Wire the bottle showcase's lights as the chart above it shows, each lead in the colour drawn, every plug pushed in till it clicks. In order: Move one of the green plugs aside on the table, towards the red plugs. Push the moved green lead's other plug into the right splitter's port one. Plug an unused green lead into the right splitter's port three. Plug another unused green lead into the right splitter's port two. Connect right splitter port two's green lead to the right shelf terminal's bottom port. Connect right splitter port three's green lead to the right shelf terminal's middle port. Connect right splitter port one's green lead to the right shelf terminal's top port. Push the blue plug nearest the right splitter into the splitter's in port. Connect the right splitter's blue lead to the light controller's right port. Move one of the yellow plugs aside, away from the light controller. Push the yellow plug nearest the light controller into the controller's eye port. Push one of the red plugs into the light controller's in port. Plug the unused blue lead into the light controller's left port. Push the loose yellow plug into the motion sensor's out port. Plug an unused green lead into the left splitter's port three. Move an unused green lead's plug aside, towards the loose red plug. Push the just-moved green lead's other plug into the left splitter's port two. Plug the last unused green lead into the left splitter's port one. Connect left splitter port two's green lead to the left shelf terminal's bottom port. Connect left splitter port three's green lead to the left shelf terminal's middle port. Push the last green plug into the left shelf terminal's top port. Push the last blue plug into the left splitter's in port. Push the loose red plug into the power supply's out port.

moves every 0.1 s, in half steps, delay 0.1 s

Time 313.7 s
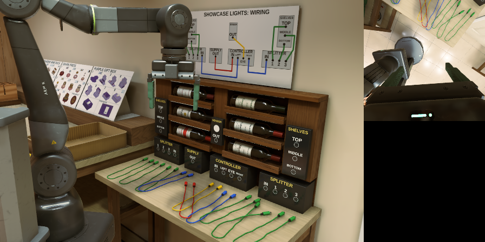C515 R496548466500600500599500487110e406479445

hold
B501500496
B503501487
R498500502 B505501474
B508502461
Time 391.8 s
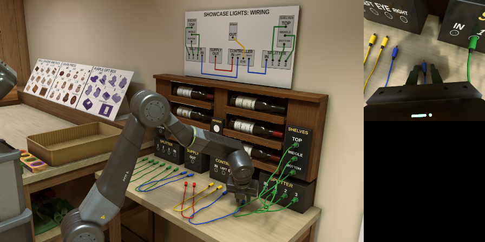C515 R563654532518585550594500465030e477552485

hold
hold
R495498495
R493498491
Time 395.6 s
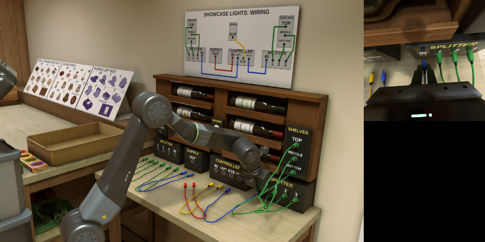C515 R581645535538584540572500431012e478554489

R505498507
R505498507
R505498507
R505498509
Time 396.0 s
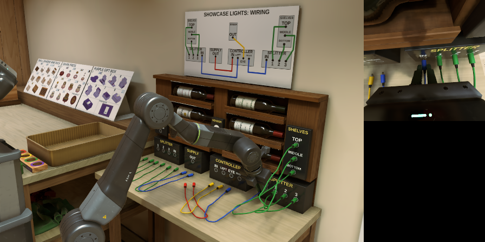C515 R582645537538584539572500431012e480555490

R507498509
R509498511
R509498511
hold
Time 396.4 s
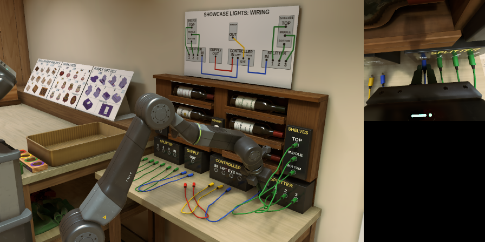C515 R583645538537584539572500431012e481555491

hold
R501498504502500498518
R502498502
hold
hold
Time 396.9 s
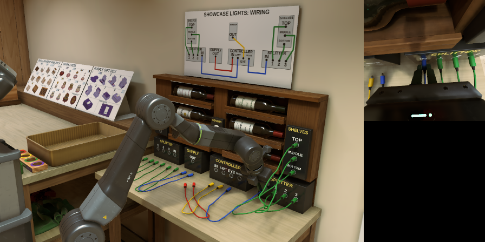C515 R583645538537584539572500431012e481556491

hold
hold
hold
hold
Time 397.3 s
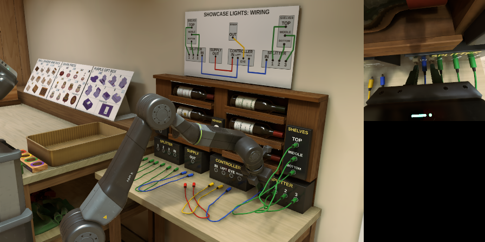C515 R584645538538584540572500431030e481556491

R493482495
R485464494
R467452501500498500500
R449454515500496500500
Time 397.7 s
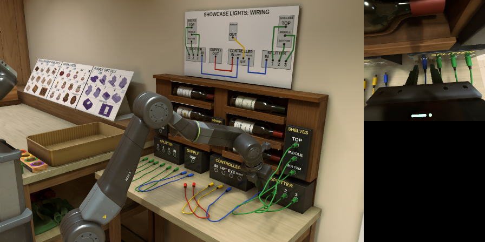C515 R582642538538584540572500431030e479554490

R432468535498492500500
R422486554498490502500
R419500561498490502500
R421508560500492502500
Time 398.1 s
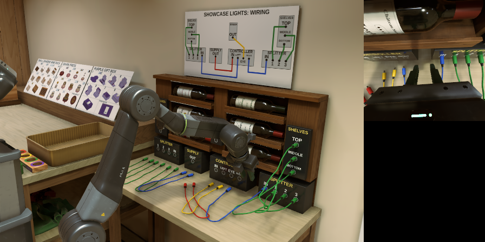C515 R567635546535584541576500435030e469549489

R432516549500494502500
R448520537500496500500
R462520525500496500500
R475514517
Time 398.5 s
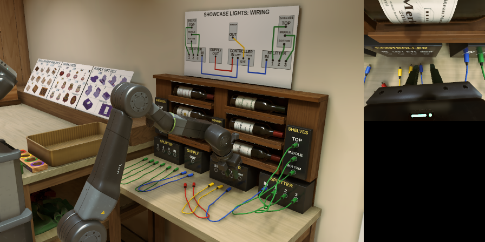C515 R554639556533585542579500438030e462547492

R487508508
hold
hold
hold
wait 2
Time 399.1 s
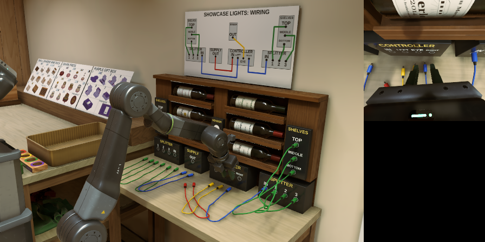C515 R552641558532585542579500439030e462547493

hold
R498514500500502500500
R498530500
R498546500
R498550498
R498546498
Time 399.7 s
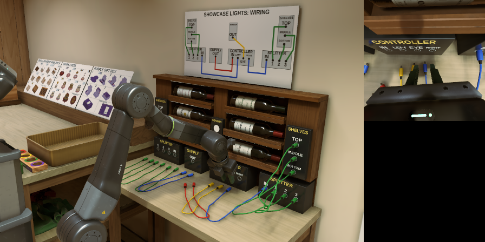C515 R552647558533585542579500438030e464548495

R498534498
R498522500500502500500
R498514500
hold
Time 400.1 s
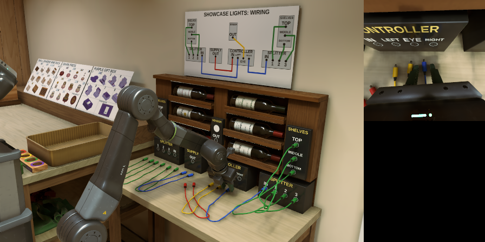C515 R552655558533585542578500438030e467550497

hold
hold
R500498498500500500470
hold
hold
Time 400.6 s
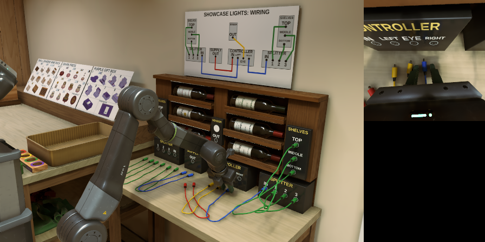C515 R552656558533585541578500438030e467551497

hold
hold
hold
hold
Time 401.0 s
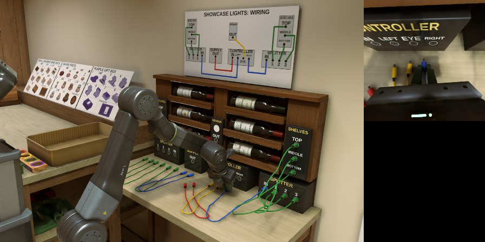C515 R552656558533585541578500438012e467551497

hold
R498490500
R498476500
R500458498
R500444498
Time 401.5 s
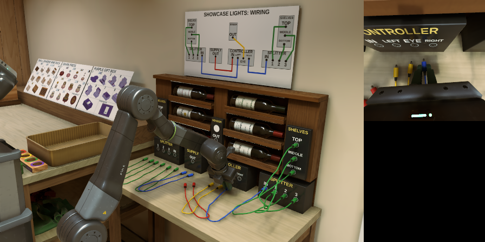C515 R552653558533585541578500438011e466550497

R505434493500504500500
R514428486500510500500
R520456487500512500500
R521502495500510498500
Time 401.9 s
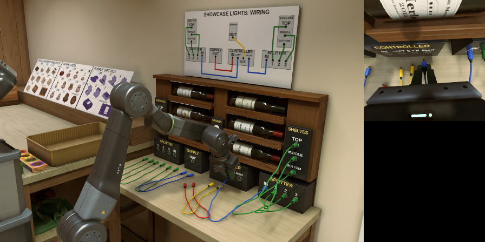C515 R554639556535585540575500434011e462547493

R518532501500508498500
R510530501
R504518503
R500508502
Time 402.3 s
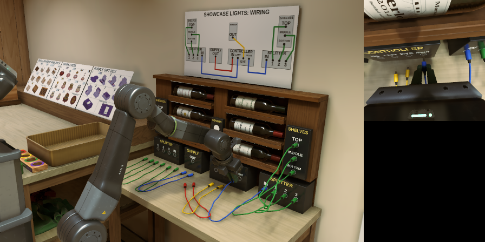C515 R558644556537585538572500431012e464549494

hold
hold
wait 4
R500500500
R504500503
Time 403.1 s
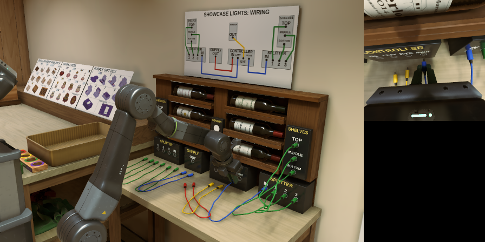C515 R558645556537585538572500431012e465549495

R507500505
R507498507
R505498507
R505500507
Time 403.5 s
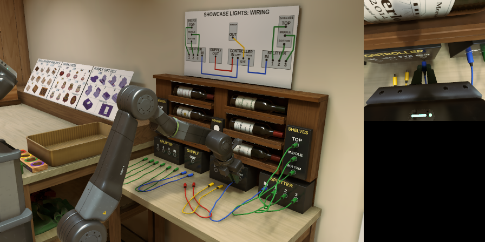C515 R559645558537585538572500431012e466550496

R505500507
R505498507
R507498507
R509498509
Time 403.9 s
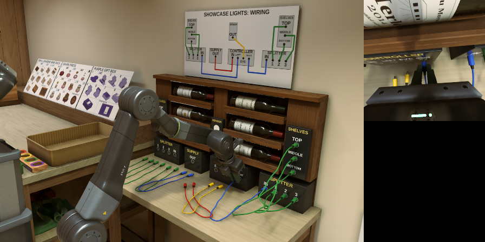C515 R560645559537585538572500431012e467551497

R509498509
R510498512
R510498512
hold
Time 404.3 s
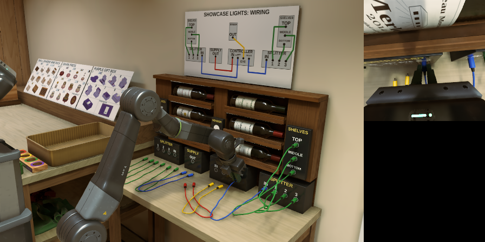C515 R561645560536585538572500431012e468552498

hold
R503498505503500496518
R502498500
hold
R500500500
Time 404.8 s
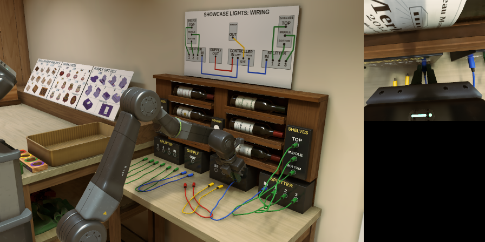C515 R562645560536585538572500431017e468552498

hold
hold
hold
hold
